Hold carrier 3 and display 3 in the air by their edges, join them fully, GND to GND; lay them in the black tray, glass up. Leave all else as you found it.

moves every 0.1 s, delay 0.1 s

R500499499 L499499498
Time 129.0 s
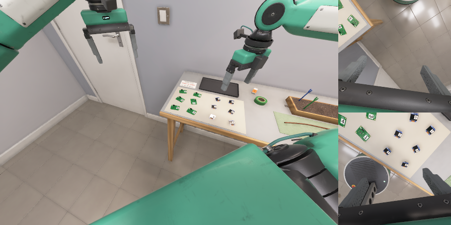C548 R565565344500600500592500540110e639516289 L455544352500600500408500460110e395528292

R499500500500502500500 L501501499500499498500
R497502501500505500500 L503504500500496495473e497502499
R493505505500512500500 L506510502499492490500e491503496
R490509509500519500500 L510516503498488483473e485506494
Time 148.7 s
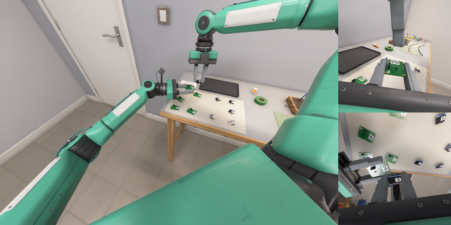C548 R530575368500596472600500499026e603505327 L529586367600500503503499400034e416603294

R474507501494496502500
R487510499
R496509499
R500506499500500500500
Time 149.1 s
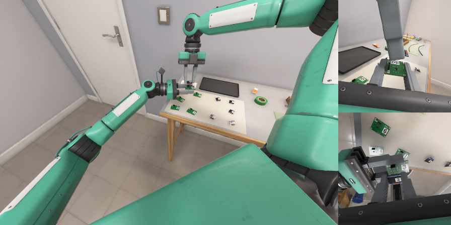C548 R523579368499594467600502503026e596505331 L530586367600500503503499400034e417603294

R500504499
hold
hold
hold
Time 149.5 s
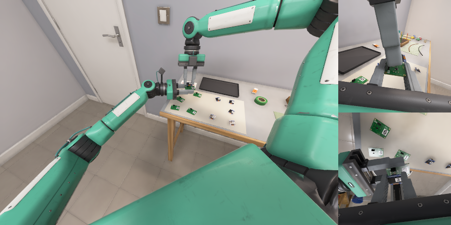C548 R523580368500594467600501503026e596506332 L530586367600500503503499400034e416603294

R499500498
R499501497
hold
R500500498501500501500
hold
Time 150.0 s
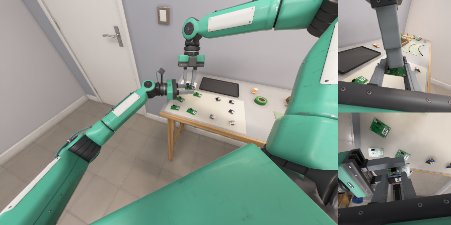C548 R523581368499595467600502503026e597506332 L530586367600500503503499400034e417603294

hold
R499499499
hold
hold
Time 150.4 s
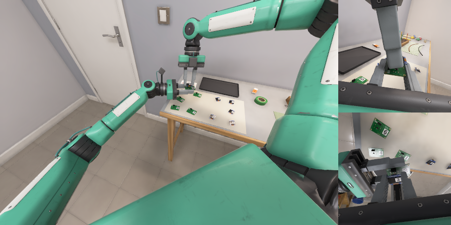C548 R523581368499595467600502503026e597506332 L530586367600500503503499400034e417603294

hold
R500500498499499500500
hold
R499501499
R499501499
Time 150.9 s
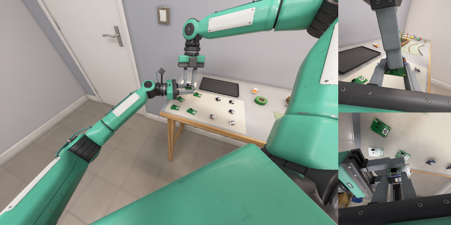C548 R523581368499594466600502504026e596506332 L530587367600500503503499400034e416603294

R499502499
hold
R500501498
hold
hold
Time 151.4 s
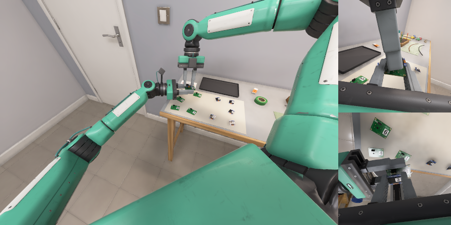C548 R523582368499594467600502504026e596507332 L530587367600500503503499400034e416603294

hold
R500502499
R500503499
R500505498
R500505498
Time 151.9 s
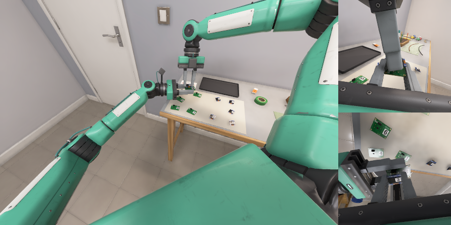C548 R523582368499594467600502504026e596507333 L530587367600501503503499400034e416603294

R500506498
R500506498
hold
hold
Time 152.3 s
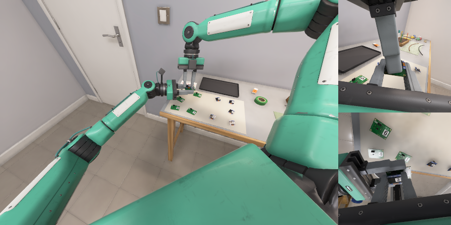C548 R523583368499594467600502504026e596507333 L530587367600501503503498400034e416603294

R500501498
R500499498
R500497498
R500496498
hold
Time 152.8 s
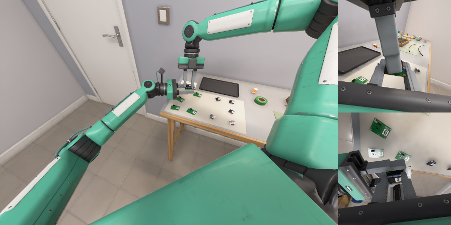C548 R523582368499594467600502504026e596507333 L530586367600500503503499400034e416603294

R499498499
hold
hold
L500500499500500500522
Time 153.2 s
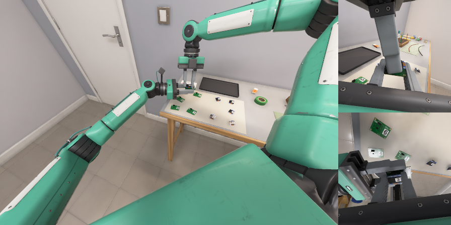C548 R523582368499594466600502504026e596507333 L530586367600500503503499400034e416603294

hold
hold
L499499498
hold
R500496499 L496499498
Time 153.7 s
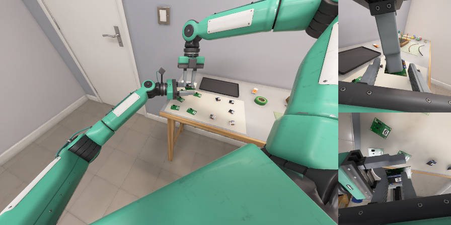C548 R522582368499594466600502504026e596507333 L530586367600500503503499400056e416603294

R501493499 L491499498
R505491503501497500500 L483499498
R511492510501492500500 L475499498500500500508
R521499519502486500500 L471499498
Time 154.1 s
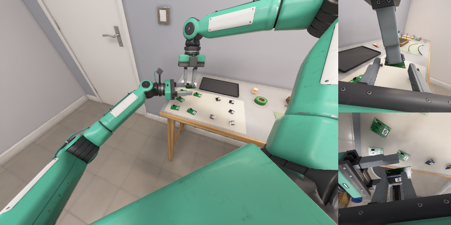C548 R524580369500594467600502507026e597507332 L525586367600500503503499400056e412604292

R530508527503481500500 L470498498500500500513
R537514533503477500500 L473498498
R540517536502474500500 L477499498
R541518537502474500500 L485499498
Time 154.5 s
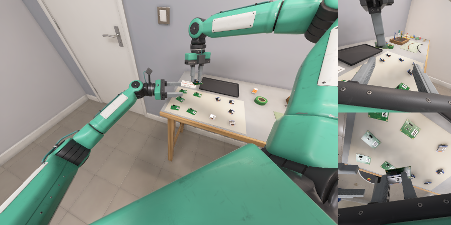C548 R540585384510595472591503541026e599512334 L512586367600500504504499400075e405605289

R541517536502474499500 L492498499
R542518537502473498500 L497498498
R542518538501473498500
R541518538500473498500
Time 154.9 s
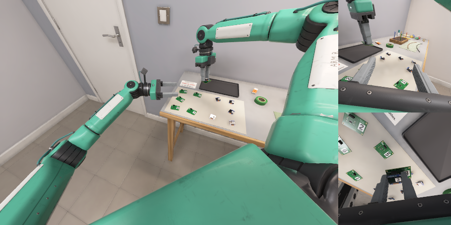C548 R555592398519596478573502569026e600519337 L510586367600500503503499400075e404605288

R541518538500474497500
R536519532499477497500
R530521527499481498500
R519522517500487498500 L499499499
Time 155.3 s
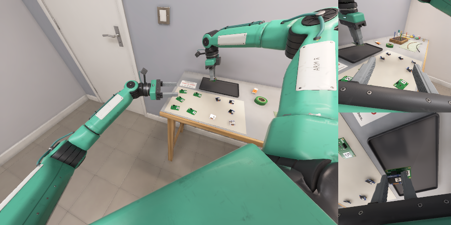C548 R572600413529594484544502590026e598525341 L510586366600500503503499400075e403605288

R510522509501492499500
R503516503
R501510500
R499504499
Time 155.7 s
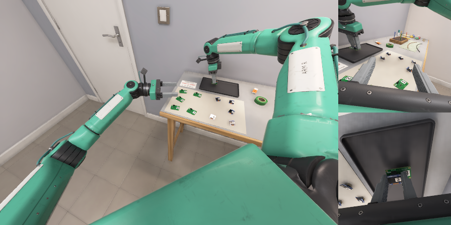C548 R576608417531594487535501594026e597528343 L510586367600500503503499400075e404605288

hold
hold
hold
R500499499
R500502499
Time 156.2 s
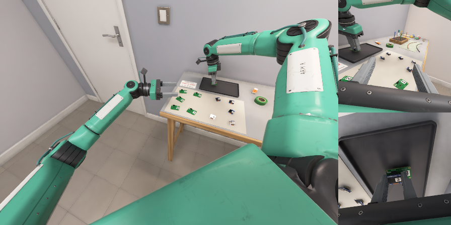C548 R576610417531594487535501594026e597529343 L510586367600500503503499400075e404605288

R499504498
R499504498
R500504499
R500504499
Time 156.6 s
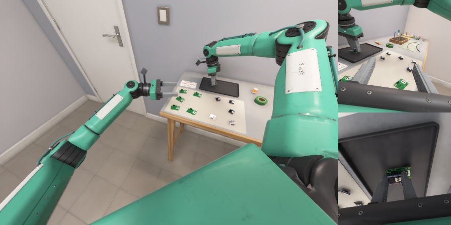C548 R576612417531594487535501594026e597530344 L510586367600500503503499400075e404605288

R500504499
R499504498
R500498499
R500498499
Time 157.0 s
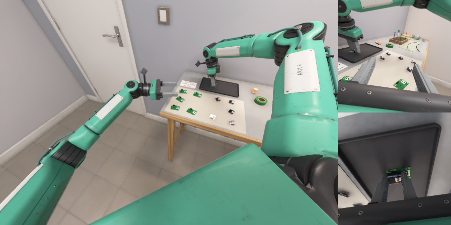C548 R576613417531594487535501594026e597530344 L510586367600500503503499400075e404605289

R500499499
hold
hold
hold
R499499498500500500516
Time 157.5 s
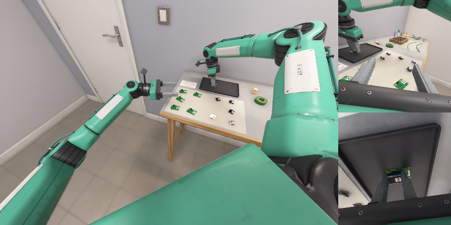C548 R576613417531594487535501594026e597530344 L510586367600500503503499400075e404605288

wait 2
R500498499
hold
R499496499
R498494499
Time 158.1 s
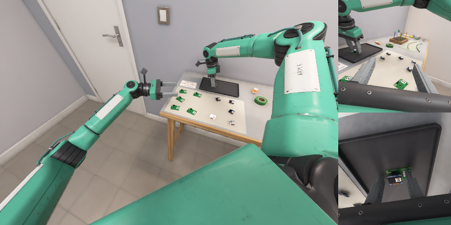C548 R576613417531594487535501594042e597530344 L510586367600500503503499400075e404605288

R497489500
R496483500500500500517
R495474501
R495468501500500499525
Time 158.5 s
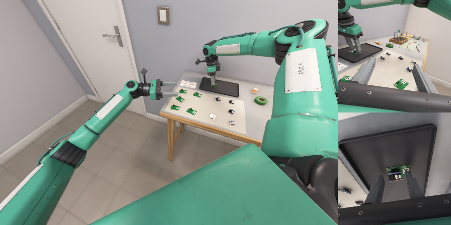C548 R574606418531594487535502594059e596527343 L510586367600500503503499400075e404605288

R495467500
R495469500
R496476500
R498484500
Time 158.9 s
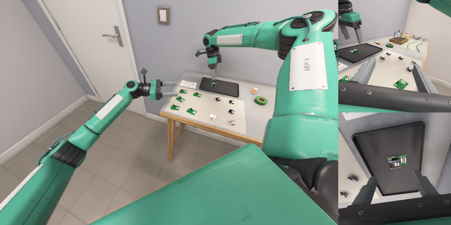C548 R573595419531594487535501594075e594523342 L510586367600500503503499400075e404605288

R499492499
hold
hold
hold
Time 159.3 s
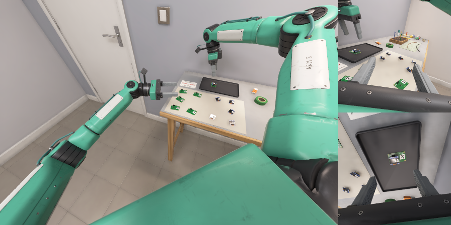C548 R572592419531594487535501594075e594522342 L510586367600500503503499400075e404605288

hold
hold
hold
hold
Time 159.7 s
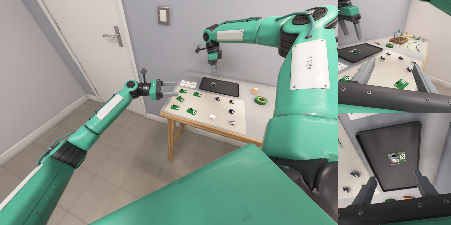C548 R572592419532594487535501594075e594522342 L510586367600500503503499400075e404605288

hold
hold
hold
hold
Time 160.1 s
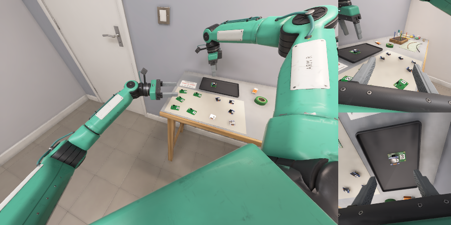C548 R572592419532594487535501594075e594522342 L510586367600500503503499400075e404605288

done
